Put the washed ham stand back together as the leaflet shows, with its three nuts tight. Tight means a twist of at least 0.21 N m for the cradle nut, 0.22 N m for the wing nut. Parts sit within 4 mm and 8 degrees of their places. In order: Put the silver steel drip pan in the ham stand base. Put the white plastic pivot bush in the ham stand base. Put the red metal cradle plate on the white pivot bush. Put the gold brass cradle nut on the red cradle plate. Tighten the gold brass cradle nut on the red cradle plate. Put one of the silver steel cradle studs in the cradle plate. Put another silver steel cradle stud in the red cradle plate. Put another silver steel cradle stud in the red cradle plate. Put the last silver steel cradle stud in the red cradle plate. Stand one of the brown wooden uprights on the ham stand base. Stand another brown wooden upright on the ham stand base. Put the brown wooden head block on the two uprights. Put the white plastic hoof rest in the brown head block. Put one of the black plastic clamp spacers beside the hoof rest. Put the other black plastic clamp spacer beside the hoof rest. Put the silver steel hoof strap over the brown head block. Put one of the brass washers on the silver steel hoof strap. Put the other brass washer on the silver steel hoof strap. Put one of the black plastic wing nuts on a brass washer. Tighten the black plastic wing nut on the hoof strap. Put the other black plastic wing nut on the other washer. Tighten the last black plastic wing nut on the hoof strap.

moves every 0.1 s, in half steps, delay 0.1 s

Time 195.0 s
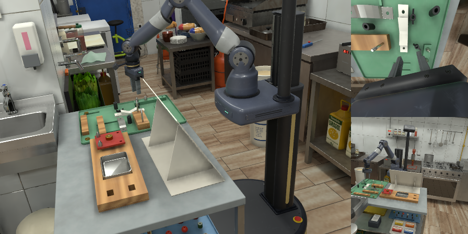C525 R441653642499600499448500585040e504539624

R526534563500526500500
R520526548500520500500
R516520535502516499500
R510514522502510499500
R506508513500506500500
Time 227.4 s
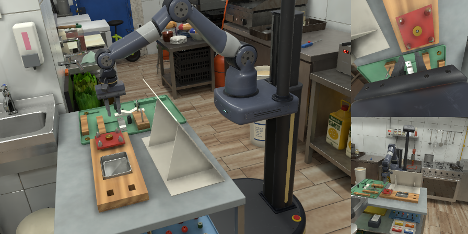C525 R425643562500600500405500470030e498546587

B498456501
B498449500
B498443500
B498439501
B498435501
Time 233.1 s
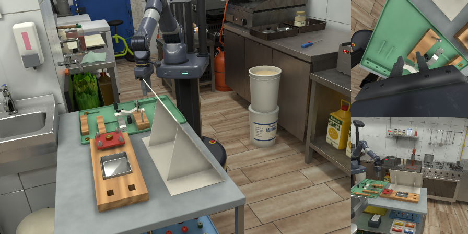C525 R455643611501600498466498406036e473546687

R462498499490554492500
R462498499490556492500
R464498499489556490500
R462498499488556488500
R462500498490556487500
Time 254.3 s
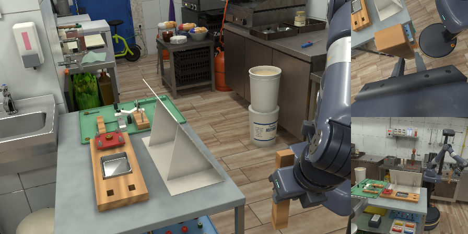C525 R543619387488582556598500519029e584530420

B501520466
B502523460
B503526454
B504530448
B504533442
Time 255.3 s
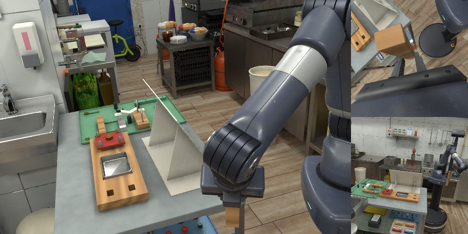C525 R516619391512582556598500479029e568530407

B506545420
B506546419
B506546419
B507547418
B507547418
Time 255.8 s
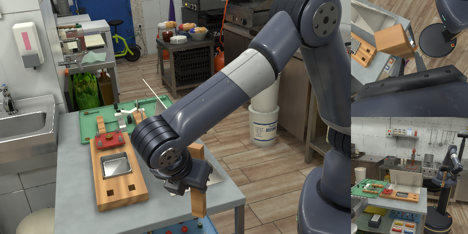C525 R499619401527582551588500453029e552530401

B506547417
B506545419
B506545421
B506544423
B505542426
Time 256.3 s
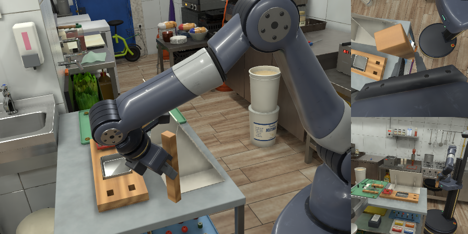C525 R483619418542582539567500426029e535530400

B505540429
B505538433
B504535438
B503533442
B503529449
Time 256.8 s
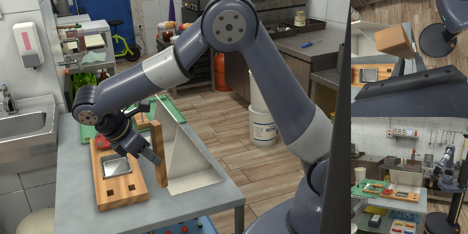C525 R475619434551582527546500411029e520530404

B503526454
B502523461
B502520466
B502515473
B501511479
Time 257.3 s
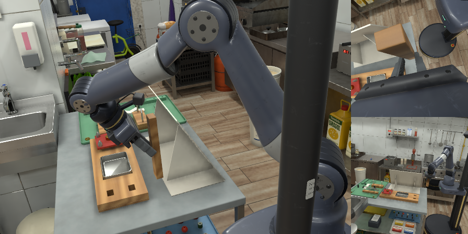C525 R473619444555582518531500405029e512530408

B500508487
B500504494
hold
hold
hold
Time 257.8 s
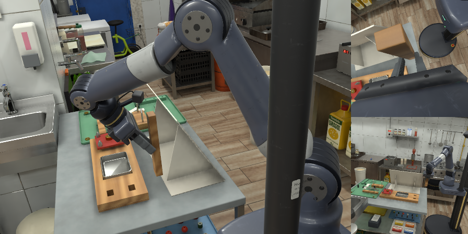C525 R473619447555582517528500404029e510530409

hold
R494504507
R483510516
R469520527500502500500
R456530538
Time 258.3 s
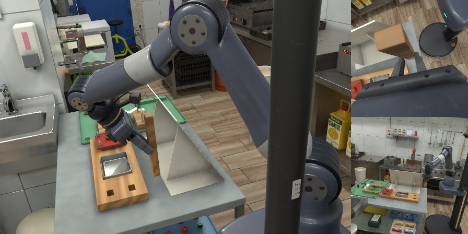C525 R470620449555582516528500404029e508531410

R444542547500502500500
R440552551500502500500
R439556550500502500500
R446556546
R457550537
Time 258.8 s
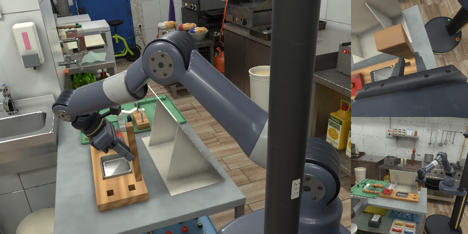C525 R455632461556581515526499403029e492548420

R465544529501502502500
R473534523
R483524516
R491514509
R494510505
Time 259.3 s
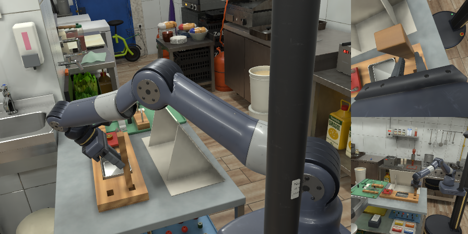C525 R446644469556582514525500403029e484564425

hold
hold
hold
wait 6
R506496499
R508496499500498500500
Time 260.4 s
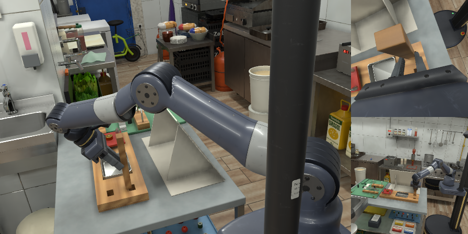C525 R445645470556582514525500403029e483566426

R510494498
R512494497499498498500
R510492498499496498500
R510494498
hold
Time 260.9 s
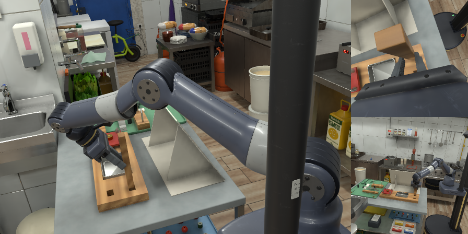C525 R447644469556581515526499404029e484564426

hold
hold
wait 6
R504502498
R504506498499500503500
R502508499
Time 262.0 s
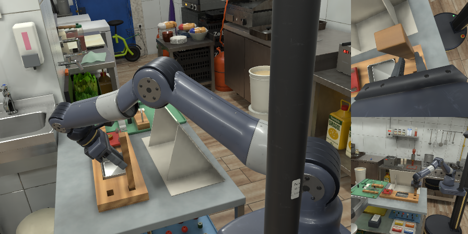C525 R447645469556581515527499404029e484563425

R502508499
R502510499
R502510499500498500500
R502510499
R502508499
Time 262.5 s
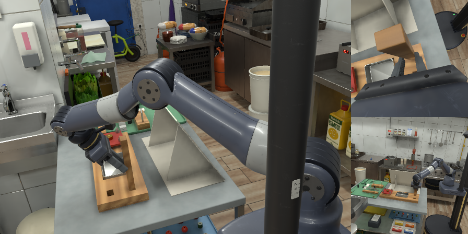C525 R447647469555582515528499404029e484564426

R502508499
R502508499
R502508499
R502510499
R502510499
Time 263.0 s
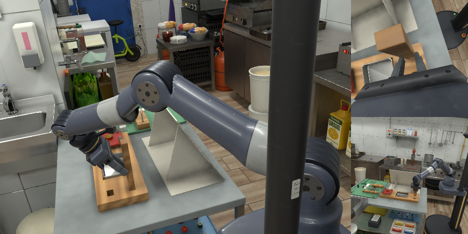C525 R447651469555582515528499404029e483565426

R502508499
R502508499
R502510499
R502498499
hold
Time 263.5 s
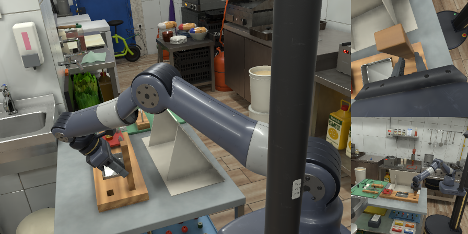C525 R447652469556581515528499404029e483567426

hold
hold
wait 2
R502498499500500500515
R502498499500500500513
hold
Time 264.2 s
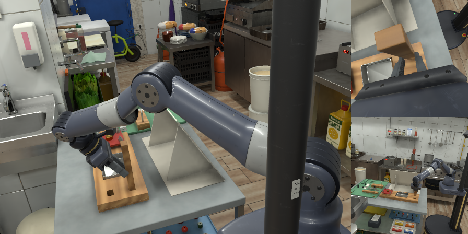C525 R447652469556582515528499404034e483566426

hold
R501494497
R497488497
R489478494
R481468493
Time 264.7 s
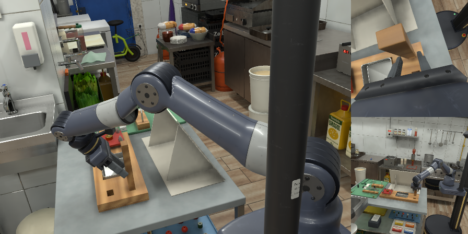C525 R447651469556582515528499404042e483566426

R476462491
R476460491
R481464491
R487474495
R494484496
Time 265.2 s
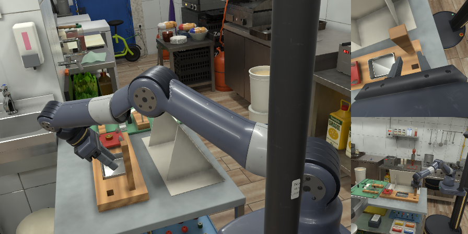C525 R441642467556582515528499404042e481568424

hold
hold
hold
R505486498
R511468495
R517448490
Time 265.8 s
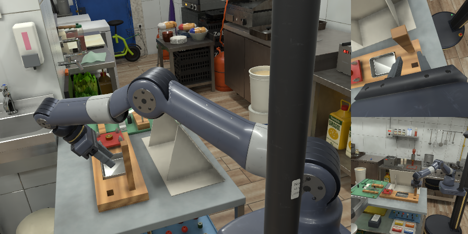C525 R439639467556582515528499404042e481568424

R527432486
R540424477
R552428470
R561446461
R571466457
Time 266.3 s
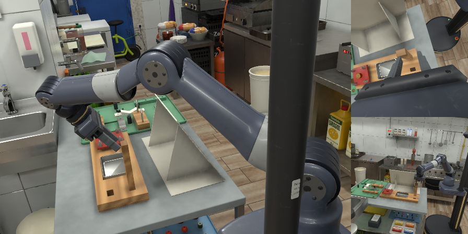C525 R446623463556582515528499404042e490551419

R571482457
R567492459
R553498467
R539498476
R526498484
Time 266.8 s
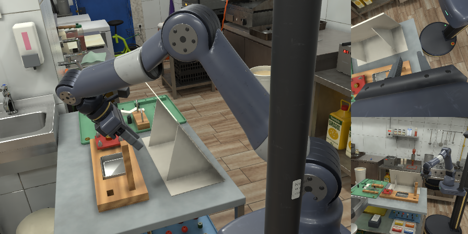C525 R465617451556582516528499404042e504534412

R516498491
R509498496
hold
hold
R503500501
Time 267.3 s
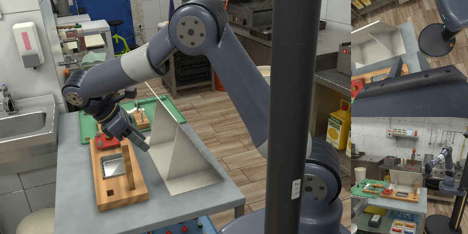C525 R468616449556582515528499404042e507532410

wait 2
B500499502
B500497506
B499493512
B499488519
B499484526
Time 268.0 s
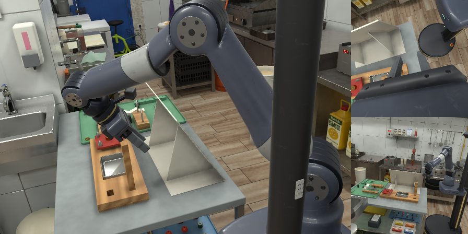C525 R468617447556582516530499405042e508532410

B499481533
B499478539
B500474545
B500471550
B499468555
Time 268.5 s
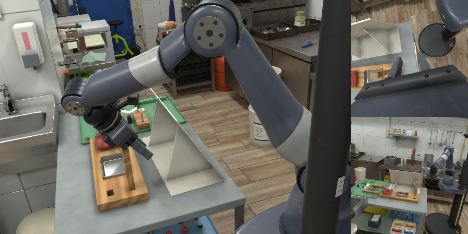C525 R470617438553582523542499409042e514532406

B499465560
B499462565
B499460569
B500459572
B500456576
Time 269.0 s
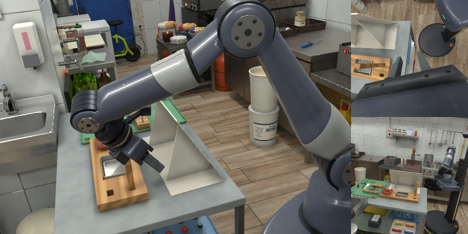C525 R477617421546582535562499422042e527532401

B500455578
B500453580
B500452583
B500453582
B500452584
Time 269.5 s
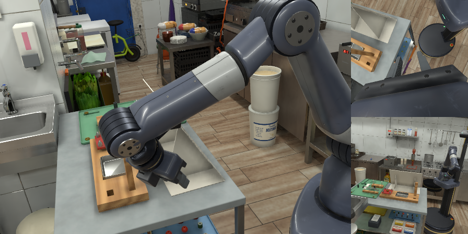C525 R489617405535582546581499441042e544532399

B500451584
B500451583
B500454580
B500454580
B500456576
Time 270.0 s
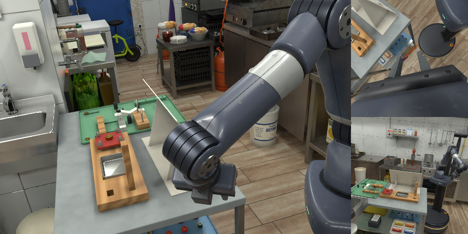C525 R508617391518582555595499470042e562532403

B500457575
B499459571
B499461567
B499464562
B500467558
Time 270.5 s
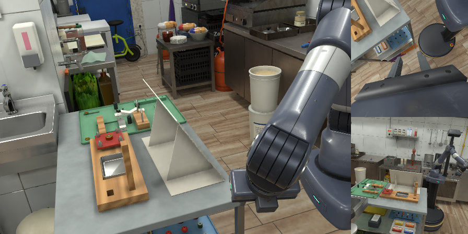C525 R530617384500582558600499501042e577532410

B500469554
B499472548
B499476542
B499479536
B499483529
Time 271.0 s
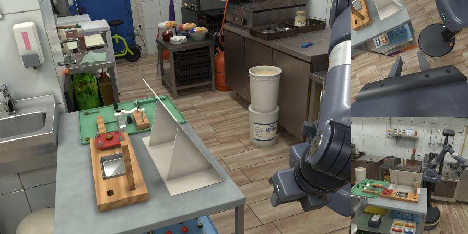C525 R543617383490582557598499519042e585532418

B499486524
B499490517
B500494510
hold
hold
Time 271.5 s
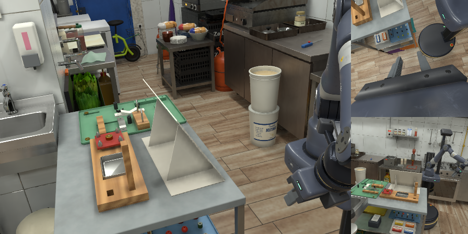C525 R550617383484582556596499528042e588532422

hold
hold
hold
B500498500
B500494500
B500488499
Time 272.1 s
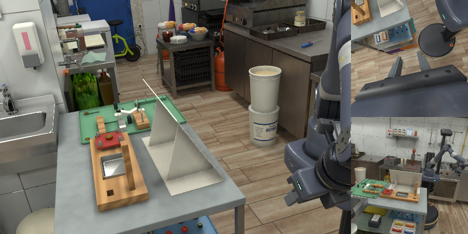C525 R550617383485582556596499529042e588532422

B500481499
B499475499
B499470499
B499464498
B499459498
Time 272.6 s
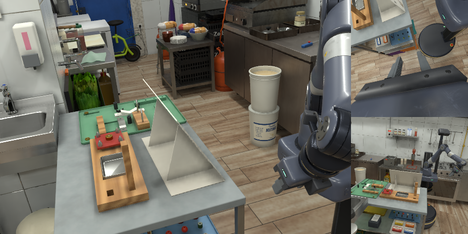C525 R546617395485582556596499528042e584532433

B499453498
B499449497
B499446497
B499441497
B499437497
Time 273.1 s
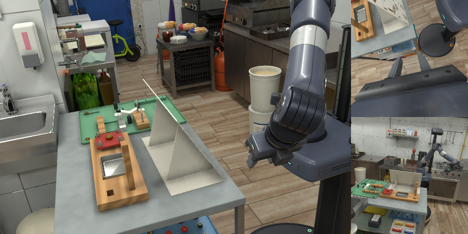C525 R537617420485582556596499527042e576532458

B499435497
B498433497
B498430497
B499428496
B499428496
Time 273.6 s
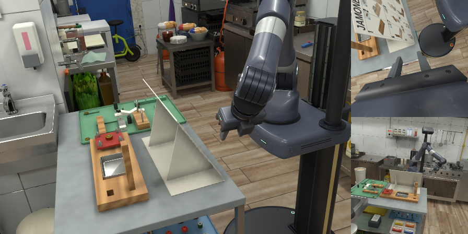C525 R526617456486582556597499526042e564532494

B498428497
B498428497
B498427496
B499430496
B499432497
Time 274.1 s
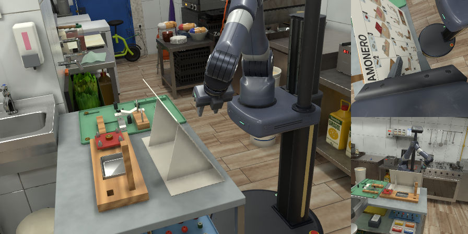C525 R514617492487582556597499525042e552532533

B499435497
B498437497
B498440497
B499444497
B499448497
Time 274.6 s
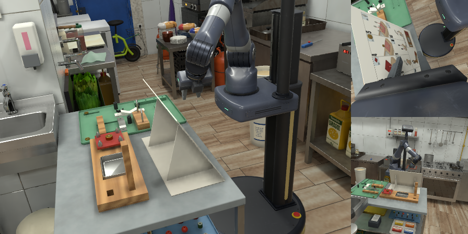C525 R502617531487582556597499524042e542532568

B499452498
B499457498
B499462498
B500468499
B500474499
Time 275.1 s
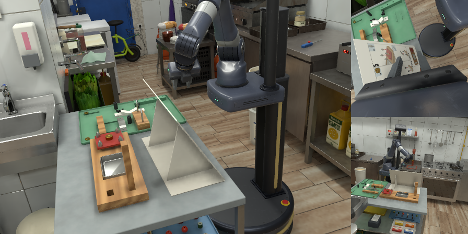C525 R495617557488582556597499523042e535532593

B500480499
B499485499
B500491500
hold
hold
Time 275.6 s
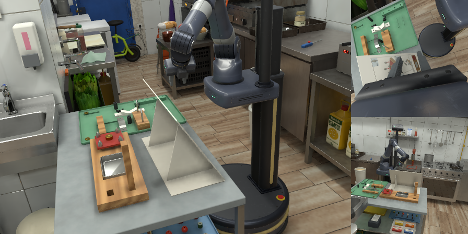C525 R492617567488582556597499522042e532532603

hold
hold
R490488507496500500500
R479476512490500498510
R462462517482500495500
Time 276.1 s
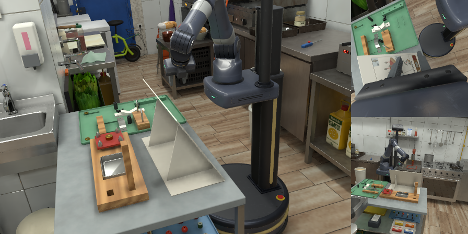C525 R492616567488582556597499523042e532531604

R446452522475500494500
R427448529467500491500
R414452532463498491500
R402468536458498490500
R399490535456498489500
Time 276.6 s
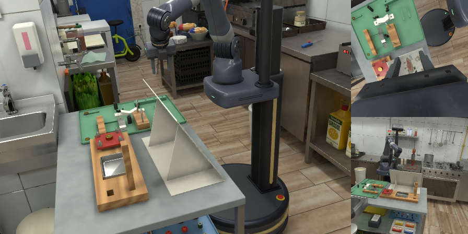C525 R474604573494594532597498523052e528525618

R399518535456498489500
R405542532458500490500
R414564528461500491500
R422578527464498492500
R425590528465498492500
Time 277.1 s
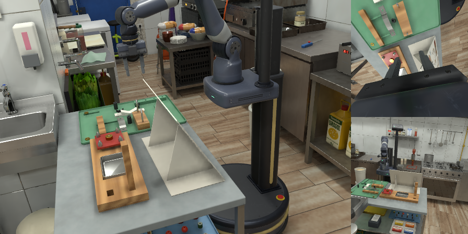C525 R447611581504600493597498525052e515527627

R427592524465500492500
R427594524466500493500
R428590526468498493500
R430590525468498493500
R432588524468500493500
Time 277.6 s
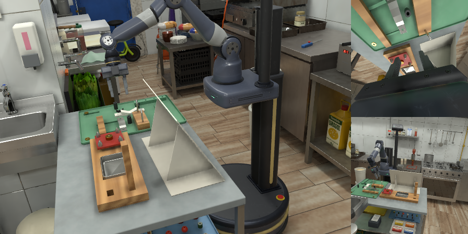C525 R426636588512591461596498526052e492543633

R437582522471500494500
R443574519473500495500
R451564518476500495500
R461552516480500496500
R470540511486500498500
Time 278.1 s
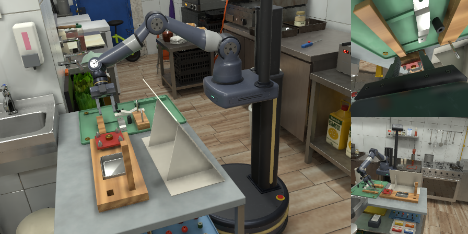C525 R410656594517578440596499527052e472570640

R477528508488500499500
R485516507491500500500
R493510503
R496506502497502499500
hold
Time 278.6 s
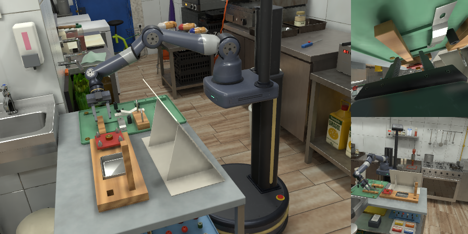C525 R403665597519571432596500527052e467584643

R501498502500500500500
hold
hold
hold
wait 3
R500496496
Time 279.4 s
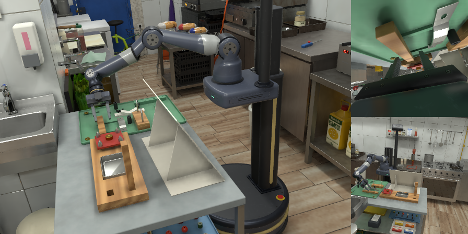C525 R403665597519570431596500527052e467585643

R499492492
R497492488
R498494486
R497496484
R496496486
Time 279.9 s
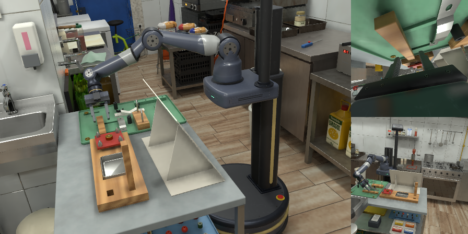C525 R402664593519570431596500527052e467586642

R496498491501500502500
R498500495
hold
hold
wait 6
R503500501500500500494
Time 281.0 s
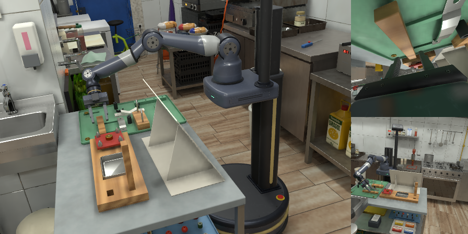C525 R401664591518571432596501527052e466587641

R503504501
R503506501
R502508499500498500500
R502508499
R501508502
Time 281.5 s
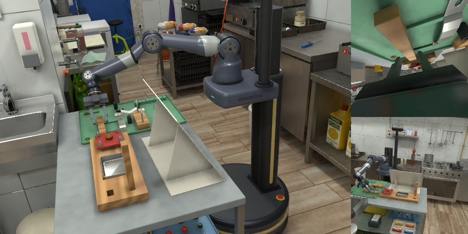C525 R401666591519571432596500528046e466589640

R501506502
R503508501
R503510501
R503510501
R501508502
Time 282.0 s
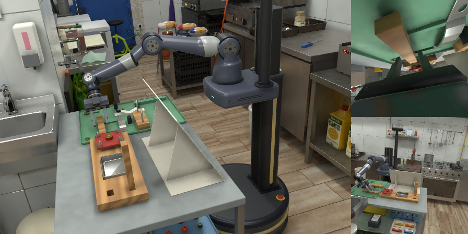C525 R401669591519571432596500528046e466591640

R501508502
R501508502
R502506499
hold
hold
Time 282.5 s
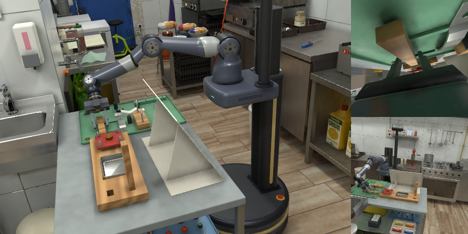C525 R401671591519571432596500528046e466593640

R501498502500500500460
R501498502500500500460
R503498501500500500460
R503498501
hold
